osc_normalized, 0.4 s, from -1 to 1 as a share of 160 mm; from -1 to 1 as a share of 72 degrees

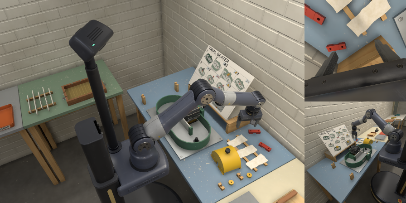R 673 -81 104, 3 11 -99, -93 38 1, 90. Base. Camera -169 -756 1212, 28 69 -67, 90 -44 -7

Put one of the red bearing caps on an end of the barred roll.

[0.394, -0.059, -0.249, 0.021, -0.013, -0.095, -0.63, 0.000, 0.000, 0.000]
